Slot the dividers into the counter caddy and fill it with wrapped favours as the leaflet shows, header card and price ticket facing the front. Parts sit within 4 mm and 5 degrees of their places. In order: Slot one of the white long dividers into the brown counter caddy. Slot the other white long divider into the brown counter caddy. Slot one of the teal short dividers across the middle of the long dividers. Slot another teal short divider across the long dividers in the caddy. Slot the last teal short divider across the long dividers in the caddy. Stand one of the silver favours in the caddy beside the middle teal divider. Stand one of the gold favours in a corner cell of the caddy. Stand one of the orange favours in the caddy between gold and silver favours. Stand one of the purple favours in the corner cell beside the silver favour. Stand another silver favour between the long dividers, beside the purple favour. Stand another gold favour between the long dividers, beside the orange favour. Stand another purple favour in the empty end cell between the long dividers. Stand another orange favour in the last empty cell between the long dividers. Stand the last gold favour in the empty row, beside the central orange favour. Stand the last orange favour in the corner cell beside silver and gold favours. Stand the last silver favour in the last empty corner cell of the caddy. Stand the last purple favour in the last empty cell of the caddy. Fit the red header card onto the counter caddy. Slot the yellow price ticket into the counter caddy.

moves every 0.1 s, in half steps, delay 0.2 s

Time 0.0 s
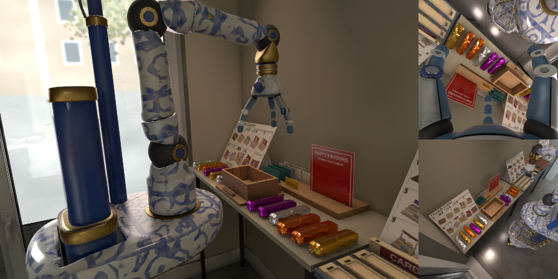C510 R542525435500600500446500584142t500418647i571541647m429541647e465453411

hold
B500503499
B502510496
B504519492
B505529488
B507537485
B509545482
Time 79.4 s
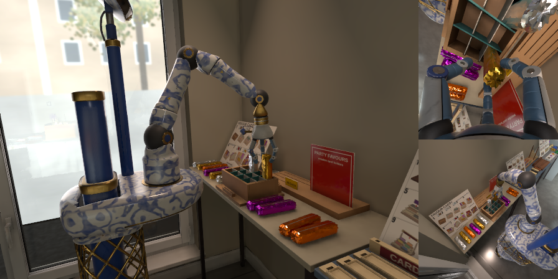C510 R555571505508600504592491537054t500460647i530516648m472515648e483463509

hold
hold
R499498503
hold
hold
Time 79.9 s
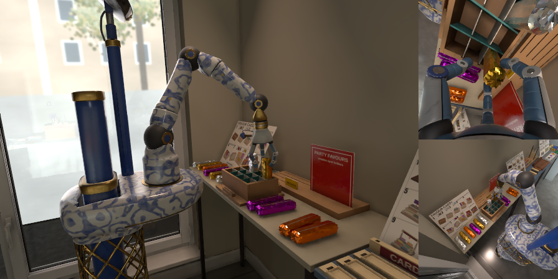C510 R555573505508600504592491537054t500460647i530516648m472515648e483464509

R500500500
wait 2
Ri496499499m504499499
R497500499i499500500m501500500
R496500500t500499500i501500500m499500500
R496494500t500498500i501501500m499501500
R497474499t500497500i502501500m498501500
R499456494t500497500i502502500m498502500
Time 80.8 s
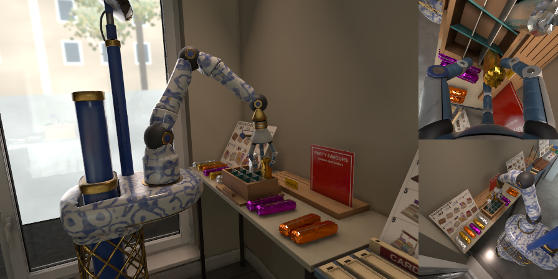C510 R554573506508600504592491537056t500460647i531516648m471515648e482463509

R501454470498498501500t500497500i503502500m497502500
R503466445499496503500t500500499i503503499m495504499e495492480
R507488417499496503500t500502500e512500479
R507508399499494503500t500504500i500501499m498503499e527506478
R507526390497494504500
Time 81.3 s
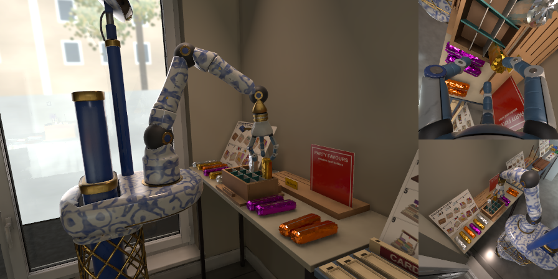C510 R554564498508600504592491539064t500457647i534519648m467518648e480461504

R506534393497494504500t500502500
R507540395496494502500
R507540395498494501500
R507540395498494501500
R505540395498494501500
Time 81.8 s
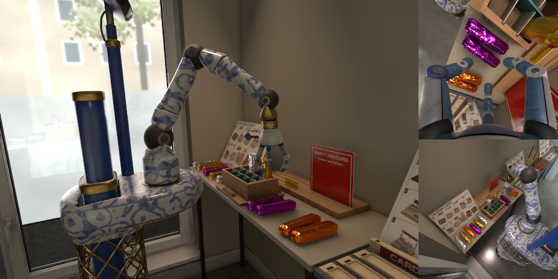C510 R556572470505600503590494544063t500460647i534519647m466520647e493465497

R505540395496494502500e557536461
R507542395496494502500
R508542396496494502500
R505540395498494501500
R505540395498494501500
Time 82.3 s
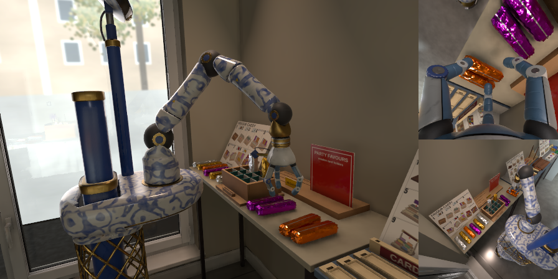C510 R558583442502600502587497549063t500460647i534519647m466520647e508475484

R506540402498494501500
R506540420498494501500
R503538447
R501524475497498499500
hold
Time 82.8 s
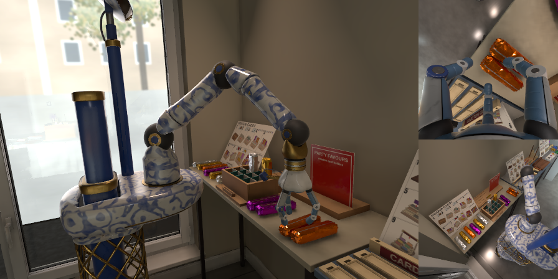C510 R559594418500600502584499554063t500460647i534519647m466520647e516487469

hold
R500498500
hold
hold
hold
R503516501500502500500e511514504
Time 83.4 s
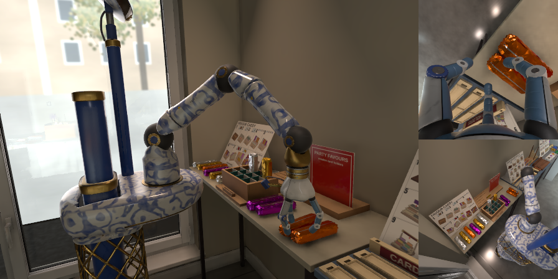C510 R559596416501600500584499554063t500460647i534519647m466520647e517487468

R507534501
R509540496500502500500
R506532490
R505528487
R505522487
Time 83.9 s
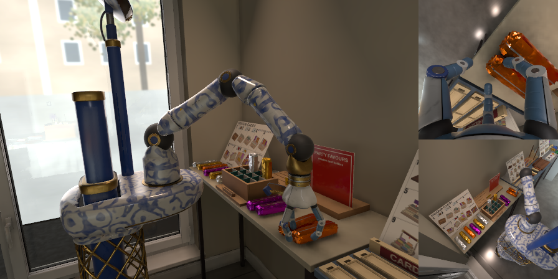C510 R560603415501600501585499553063t500460647i534519647m466520647e520492467

R504514489
hold
hold
hold
hold
Ri495498500m505497500
